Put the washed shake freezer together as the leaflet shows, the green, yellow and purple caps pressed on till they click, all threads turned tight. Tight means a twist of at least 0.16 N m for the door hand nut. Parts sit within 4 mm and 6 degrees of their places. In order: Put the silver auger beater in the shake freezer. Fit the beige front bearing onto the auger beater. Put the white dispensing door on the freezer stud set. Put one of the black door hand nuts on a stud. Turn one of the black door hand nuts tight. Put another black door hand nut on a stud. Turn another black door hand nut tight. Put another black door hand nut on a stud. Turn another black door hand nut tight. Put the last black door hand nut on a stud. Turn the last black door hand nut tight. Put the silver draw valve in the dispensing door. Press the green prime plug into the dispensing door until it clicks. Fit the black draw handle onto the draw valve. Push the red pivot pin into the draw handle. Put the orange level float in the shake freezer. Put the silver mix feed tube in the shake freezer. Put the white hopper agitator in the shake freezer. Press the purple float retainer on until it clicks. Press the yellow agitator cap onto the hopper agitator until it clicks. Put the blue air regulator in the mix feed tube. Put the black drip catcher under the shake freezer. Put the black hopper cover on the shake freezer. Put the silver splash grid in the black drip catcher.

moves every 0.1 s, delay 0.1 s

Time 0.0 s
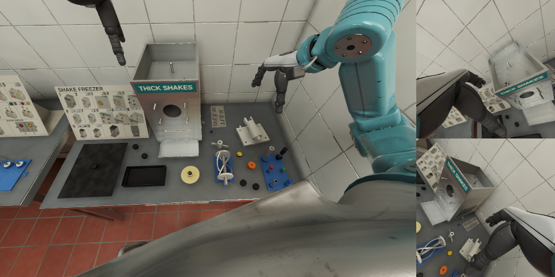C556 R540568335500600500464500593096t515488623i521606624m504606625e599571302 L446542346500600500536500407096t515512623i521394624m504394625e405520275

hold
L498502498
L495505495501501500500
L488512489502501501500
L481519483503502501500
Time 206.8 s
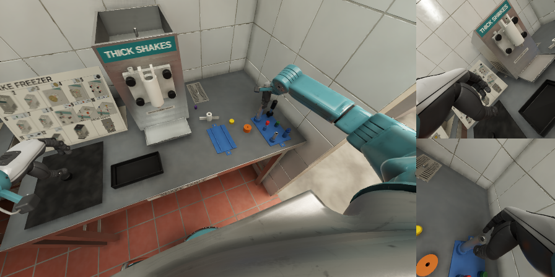C556 R563623386500600500516500599018t516523624i516570625m506543573e599571301 L401591295494595531518531407036t516479624i524428625m506428625e371548194

Rt499496501i499505501m500500502
hold
Rt500500501i500500501m500500501
Rt500505500i500496500
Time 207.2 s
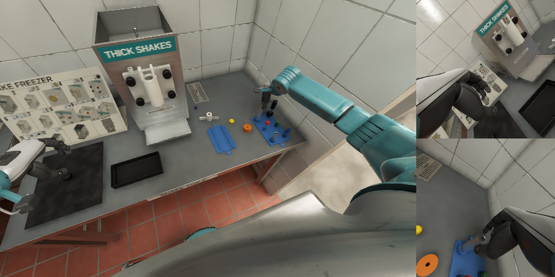C556 R563623386500600500516500599020t515522625i515571626m506544574e599571300 L401591295494595531518531407036t516479624i524428625m506428625e371548194

Rt500506500
Rt500506500i500495500
Rt500505500i500495500
Rt500505500
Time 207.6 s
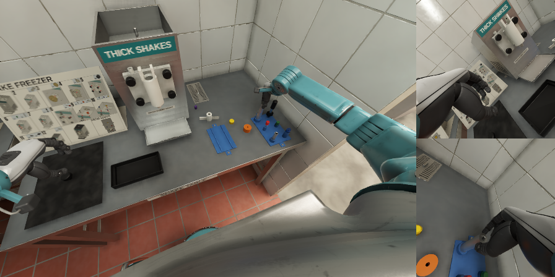C556 R563623386500600500516500599011t515529625i515566626m506543574e600571300 L401591295494595531518531407036t516479624i524428625m506428625e371548194

Rt500500499
Rt501506498i501494498m500500499
Rt501512496i502488496m500500497
Rt501518495i502484495
Rm500500497
R499499500t501514496i501488496m500500497
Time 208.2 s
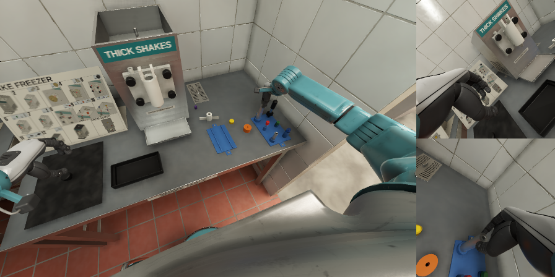C556 R563623386500600500516500599008t515531624i515564625m506544571e600571300 L401591295494595531518531407036t516479624i524428625m506428625e371548194

R499497500t501508498i501492498m500500497
R499493500t501506499i501494499m500500497
R499488500m500500497
R497483499500499501500i501493498m500500497
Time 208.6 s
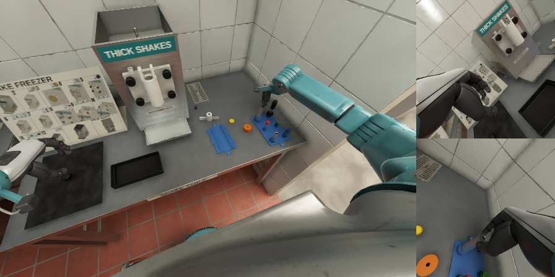C556 R563620386500600500516500599009t515530624i515565625m506544568e600571301 L401591295494595531518531407036t516479624i524428625m506428625e371548194

R494478499t501507498i501492498m500500497
R488472498500498500500t501509497i501490497m500500497
R482468497500496499500t501511497i502489497
R475466495500495500500t501513496i502488496m500501498
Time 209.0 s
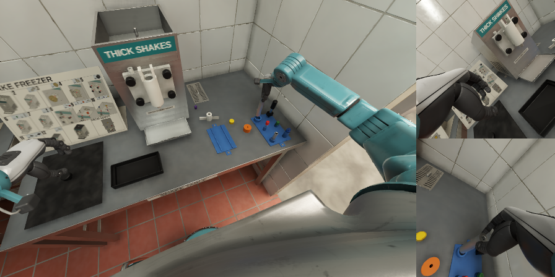C556 R558609385500600500513500599009t515530624i515564625m507544564e600568303 L401591295494595531518531407036t516479624i524428625m506428625e371548194

R469465494500494500500t501514496i502486496
R464464493500493500500t501516495i502485495
R461463492499492500500
R460463492499492500500t501517495i502484495
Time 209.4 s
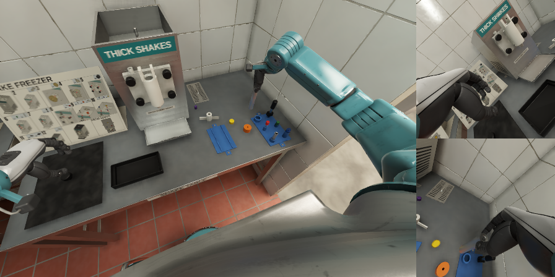C556 R544594382500600500503500600009t515531624i516564625m507545563e594566308 L401591295494595530518531407036t516479624i524428625m506428625e371548194

R459463492500492500500
R459464492500492500500
R459463492500492500500e473486519
R460463492500492500500e472483519
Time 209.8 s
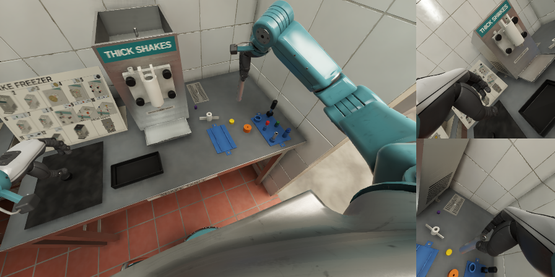C556 R526578379500600500491500600008t515531624i515564625m507545563e583562316 L401591294494595530518531407036t516479624i524428625m506428625e371548194

R460463492500492500500
R459464492500492500500
R459463492500492500500
R459463492500492500500
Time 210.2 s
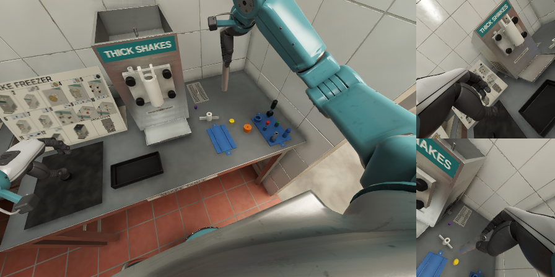C556 R509562375500600500479500598008t515531624i515564625m507545563e569554323 L401591294494595531518531407036t516479624i524428625m506428625e371548194

R459464492500492501500
R459465492500492501500
R459465492500492500500
R457466492500492500500
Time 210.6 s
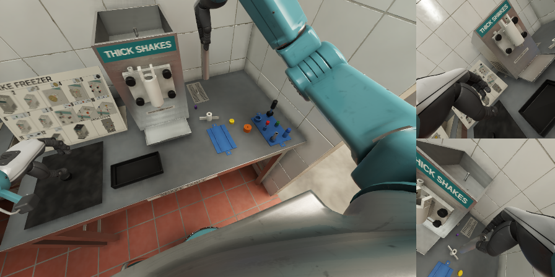C556 R491547372500600500468500595008t515531624i515564625m507545563e553543326 L401591294494595530518531407036t516479624i524428625m506428625e371548194

R456467491500492500500
R455470490501491500500e467466496
R454473490501491500500e473461493
R455478491501491501500e473464491
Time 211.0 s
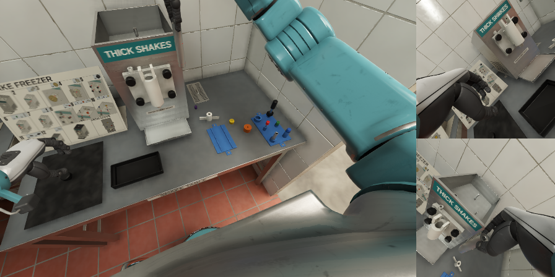C556 R472535368501600500456500590008t515531624i515564625m507545563e538528324 L401591294494595531518531407036t516479624i524428625m506428625e371548194

R457482492500491501500e470473487
R461489493500492501500e469480487
R466494494501494501500
R474499495501495501500
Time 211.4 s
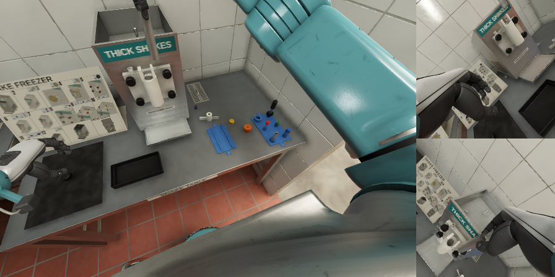C556 R454529364500600500445500583008t515531624i515564625m507545563e525519319 L401591294494595530518531407036t516479624i524428625m506428625e371548194

R481502496500496501500
R488505498500498500500e494497495
R493505499500499500500e499497498
R497503500e502497500
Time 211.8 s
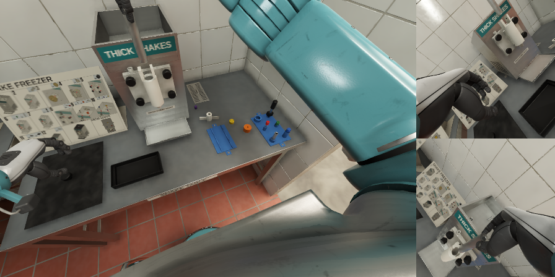C556 R449532363500600500442500582008t515531624i515564625m507545563e521518316 L401592295494595531518531407036t516479624i524428625m506428625e371548194

R499503500e503498501
hold
hold
hold
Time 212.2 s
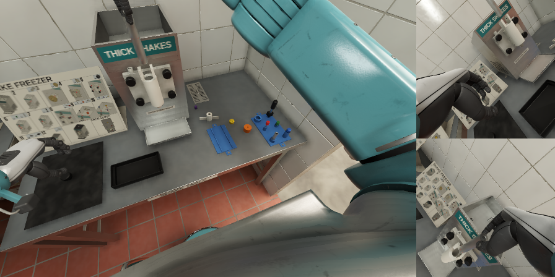C556 R449532363500600500442500582008t515531624i515564625m507545563e522517317 L401591295494595531518531407036t516479624i524428625m506428625e371548194

hold
hold
hold
R500503499
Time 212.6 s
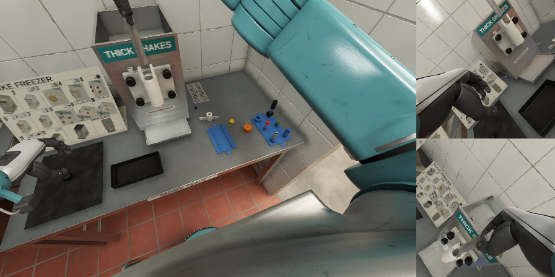C556 R449532363500600500442500582008t515531624i515564625m507545563e522517317 L401591295494595531518531407036t516479624i524428625m506428625e371548194

R500508499501499500500
R501512499
R501513499501500500500
R500513499
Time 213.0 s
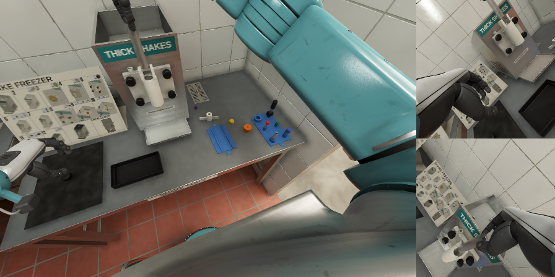C556 R449537363500600501442499581008t515531624i515564625m507545563e524521318 L401591294494595531518531407036t516479624i524428625m506428625e371548194

R500513499501500500500
R501513499
R501513499501500500500
R500511499
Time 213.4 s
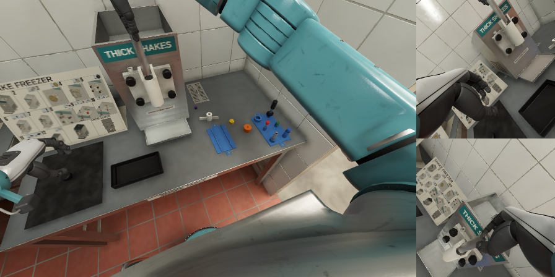C556 R449542362500600503442498581008t515531624i515564625m507545563e526525320 L401591294494595531518531407036t516479624i524428625m506428625e371548194

R500508500
R500506500
R500504500
R500502500
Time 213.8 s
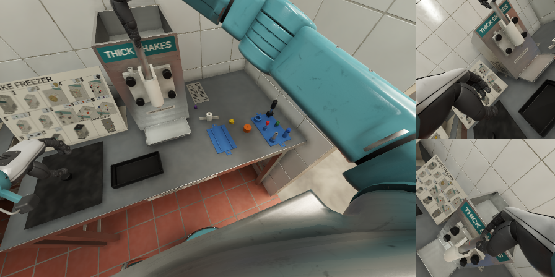C556 R449546362500600503442498581008t515531624i515564625m507545563e527527321 L401591294494595531518531407036t516479624i524428625m506428625e371548194

hold
hold
hold
R500505500
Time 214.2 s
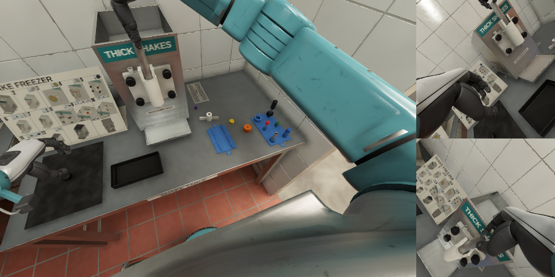C556 R449546362500600503442498581008t515531624i515564625m507545563e527528321 L401591294494595531518531407036t516479624i524428625m506428625e371548194

R500512500
R500520500
R500526500
R500529499
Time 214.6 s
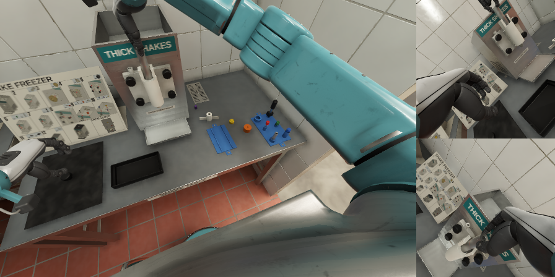C556 R449554362500600503442498581008t515531624i515564625m507545563e528533322 L401591294494595531518531407036t516479624i524428625m506428625e371548194

R500529500
R500528500
R500527500
R500520500
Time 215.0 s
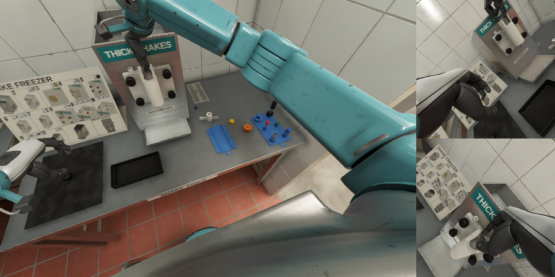C556 R449566362500600503442498581008t515531624i515564625m507545563e530541322 L401591294494595531518531407036t516479624i524428625m506428625e371548194

R500513500
R500506500
hold
hold
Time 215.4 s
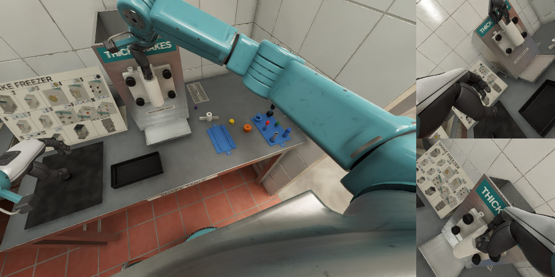C556 R449570362500600503442498581008t515531624i515564625m507545563e531543322 L401591294494595531518531407036t516479624i524428625m506428625e371548194

hold
Rt501508498i502491498
Rt499500500i500499500
Rt500499500i500501500
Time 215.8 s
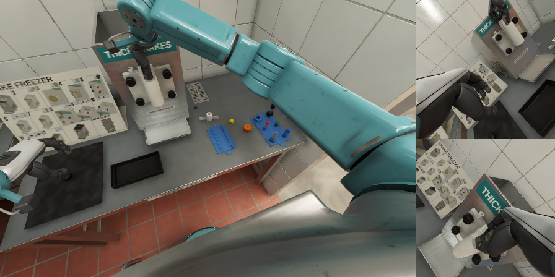C556 R449570362500600503442498581009t515530624i515565626m507545563e531543322 L401591294494595531518531407036t516479624i524428625m506428625e371548194

Rt500499500i500501500
Rt500499500i500502500
Rt500498500i500503500
Rt501490500i500508500m500499504
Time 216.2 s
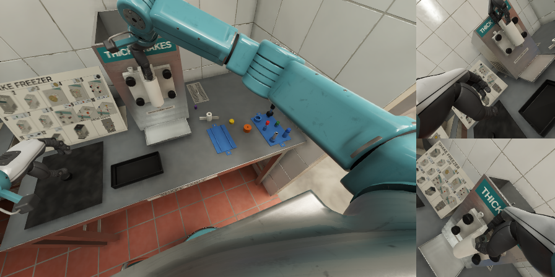C556 R449570362500600503442498581013t515529624i515567626m507545563e531543322 L401591295494595531518531407036t516479624i524428625m506428625e371548194

Rm500499507
Rt500493500m500498507
Rm500500506
Rt500499500m500500505
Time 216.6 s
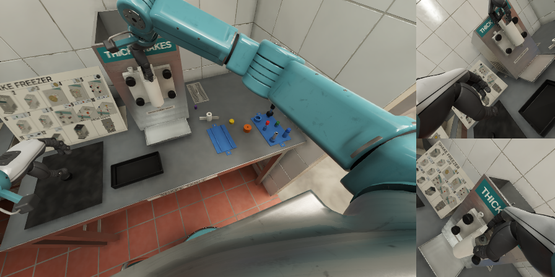C556 R449570362500600503442498581024t515520624i515574626m507543571e531543322 L401591295494595531518531407036t516479624i524428625m506428625e371548194

hold
hold
hold
R500497500
R500492500
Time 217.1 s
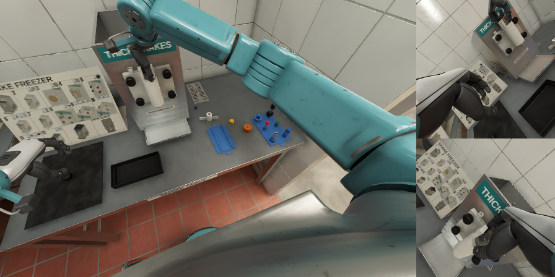C556 R449570362500600503442498581024t515519624i515574626m507543574e531543322 L401591295494595531518531407036t516479624i524428625m506428625e371548194

R503484500e502488502
R509475500501500499500
R522478501502501497500
R538491502503502494500
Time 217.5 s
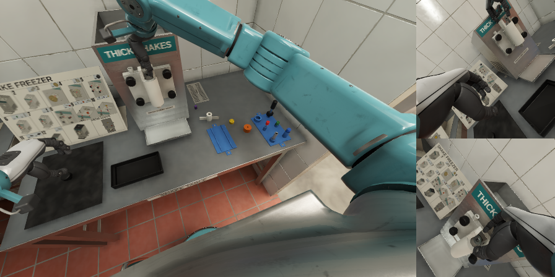C556 R452562362501600504442497581024t515519624i515574626m507543574e534538323 L401591295494595531518531407036t516479624i524428625m506428625e371548194

R549504503503503492500
R552511503503504492500
R551516503503503492500
R550520503503503492500e540509502
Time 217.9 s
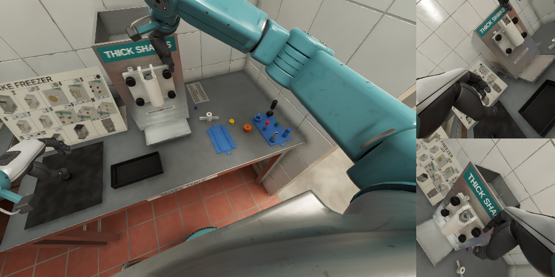C556 R472563364512599509446499584025t515519624i515574626m507543574e550541326 L401591295494595531518531407036t516479624i524428625m506428625e371548194

R548524503503503492500e540510499
R546527503503503492500e537511497
R545529503503503493500
R544531502502503493500
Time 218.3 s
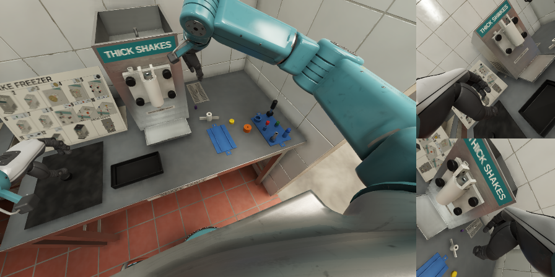C556 R493574365523596514449500586025t515519624i515574626m507543574e567546325 L401591294494595531518531407036t516479624i524428625m506428625e371548194

R543531503503503493500
R543532503503503493500
R543532502503502493500
R543532502503502493500
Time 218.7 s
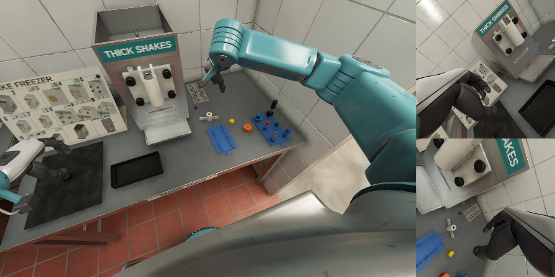C556 R512587367533593517453501588025t515519624i515574626m507543574e581551321 L401591294494595531518531407036t516479624i524428625m506428625e371547194

R543532503503503494500e529505486
R543532503503503494500
R543531503503503493500
R543532502503503493500
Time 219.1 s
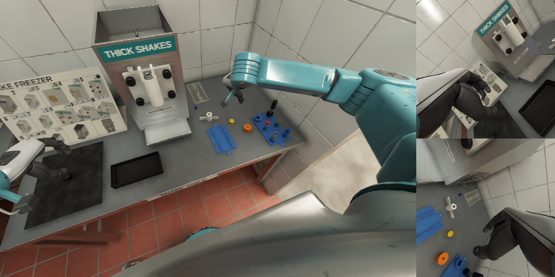C556 R533602368543588520457501590025t515519624i515574626m507543574e593554314 L401591294494595531518531407036t516479624i524428625m506428625e371548194

R542532502503502493500
R543532503503502493500
R543532503503503494500
R543532503503503494500
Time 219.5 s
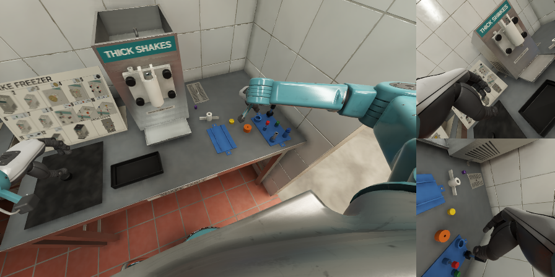C556 R550614370552583522460501591025t515519624i515574626m507543574e601556308 L401591294494595531518531407036t516479624i524428625m506428625e371548194

R543532502503502493500e512502489
R542532502503502493500e510502490
R539530503503502495500e507504491
R534528504502502496500
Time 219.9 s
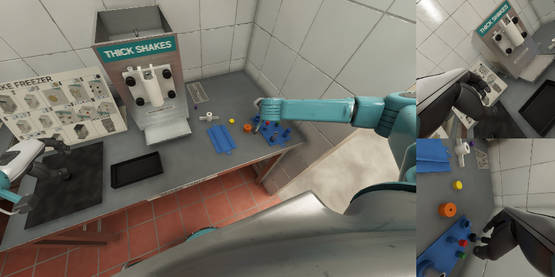C556 R570629371560576523463501593025t515519624i515574626m507543574e606558303 L401591294494595531518531407036t516479624i524428625m506428625e371548194

R526523504
R516516503501500499500
R508508503
hold
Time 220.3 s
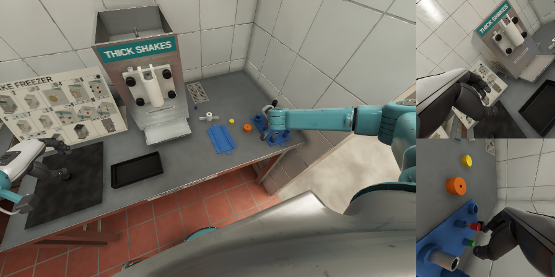C556 R578636373563574524464500593025t515519624i515574626m507543574e606560302 L401592295494595531518531407036t516479624i524428625m506428625e371548194

R500501500
R500500500
hold
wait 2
R504504502t500503500i500496500
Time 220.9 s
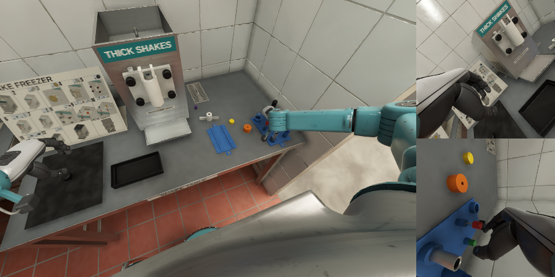C556 R578637373562574524464500593025t515519624i515574626m507543574e606560302 L401591295494595531518531407036t516479624i524428625m506428625e371548194

R508509504
R511514505t501508499i501491499m500500499
R513516505t500501500i500498500m500500501
R512514504t500506499i500493499m500500499
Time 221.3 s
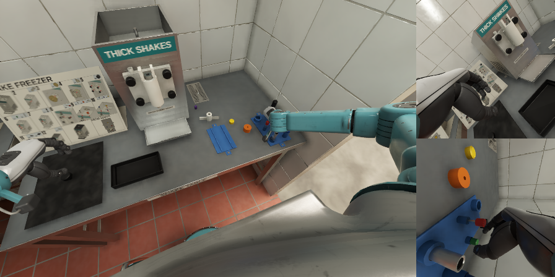C556 R582641375563574524464500593017t516524624i516568625m507543574e605562301 L401591295494595531518531407036t516479624i524428625m506428625e371548194

R509511503t499500500i499502500m500500501
R504506502
hold
R500500500
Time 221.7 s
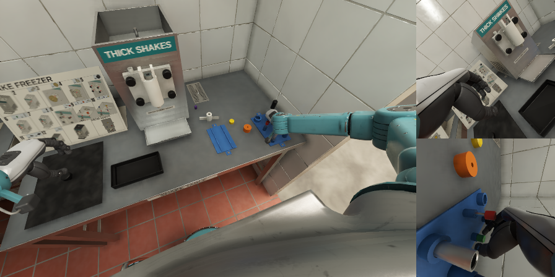C556 R585645376562574524464500593016t515525624i515569625m507543574e605563301 L401591295494595531518531407036t516479624i524428625m506428625e371548194

hold
Rt500502500i500498500
Rt500504500i500495500
hold
Rt500503500i500495500
Rt500503500i500495500
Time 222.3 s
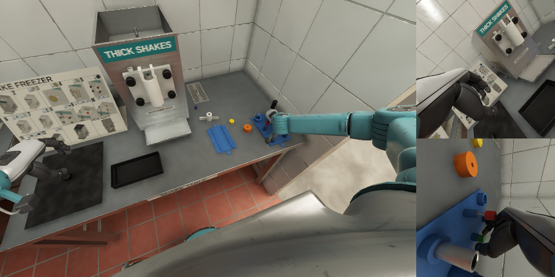C556 R585645376562574524464500593011t515528624i515565625m507543574e605563301 L401591295494595531518531407036t516479624i524428625m506428625e371548194

Rt500503500i500495500
Rt500503500i501495500
Rt500503500i501495500
Rt500503500i500499500
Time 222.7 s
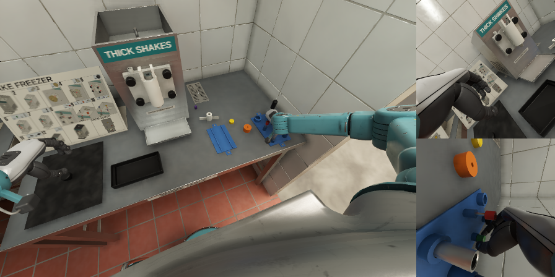C556 R585645376562574524464500593006t515531624i516560626m507543574e605563301 L401591295494595531518531407036t516479624i524428625m506428625e371548194

Rt500504499i500495498m500500499
Rt501510497i502489496m500500497
Rt501514495i503484494
R500499500m500500497
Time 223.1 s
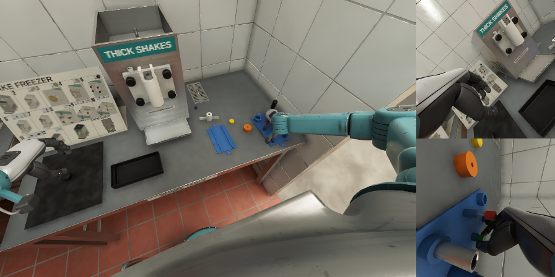C556 R585645376562574524464500593003t515533624i516559625m507543572e605563301 L401591295494595531518531407036t516479624i524428625m506428625e371548194

R500494500t501514496m500500497
R499487500m500500497
R494476498500498500500m500500497
R487466496500496500500m500500497
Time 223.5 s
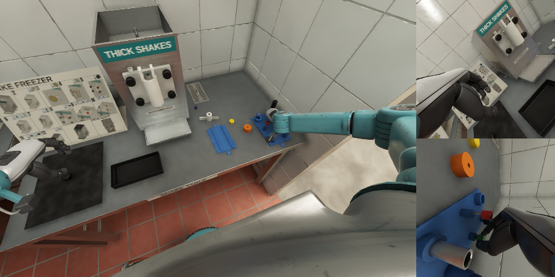C556 R585641376562574524464500593003t515533624i516558625m507543569e607560301 L401591295494595531518531407036t516479624i524428625m506428625e371548194

R477460494500493500500
R468459492500490500500m500500497
R464460491500488500500e505484501
R463461491500488500500t502514495m500500497
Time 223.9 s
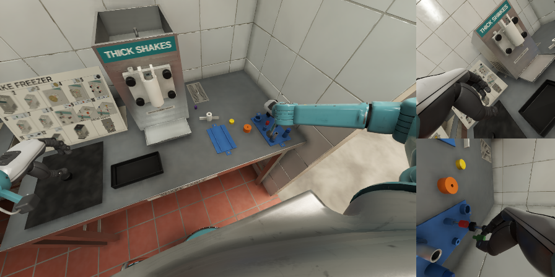C556 R574624373559574532453500588003t515533624i516558625m507544566e611553300 L401591295494595531518531407036t516479624i524428625m506428625e371548194

R462461490500488500500
R462460490499488499500
R463460491499488499500m500501499
R463460491500488500500
